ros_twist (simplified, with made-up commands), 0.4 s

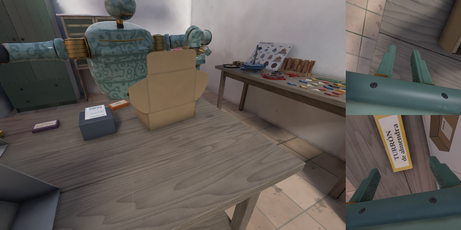R 339 -699 118, -1 0 -100, 97 -24 -1, 87. L 500 255 132, 9 -1 -100, -5 -100 0, 28. Base. Camera 1139 -308 365, -73 48 -48, 55 83 -1

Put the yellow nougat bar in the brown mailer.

right_twist: {linear: {x: -0.014, y: -0.038, z: 0.000}, angular: {x: 0.01, y: 0.00, z: 0.02}}
right_gripper: {position: 0.087}
left_twist: {linear: {x: 0.000, y: 0.000, z: 0.000}, angular: {x: 0.00, y: 0.00, z: 0.00}}
left_gripper: {position: 0.028}
cmd_vel: {linear: {x: 0.000, y: 0.000}, angular: {z: 0.000}}
